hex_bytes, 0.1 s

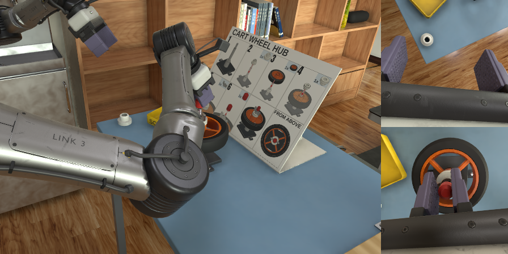R 43 373 759, 40 86 31, 62 0 -78, 20. L -223 300 912, 61 79 -9, -4 -9 -100, 94. Base. Camera 556, 2 52 85, 100 -4 0

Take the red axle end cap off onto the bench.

8167FF7D9800800800FF3800800800800800800000800800800
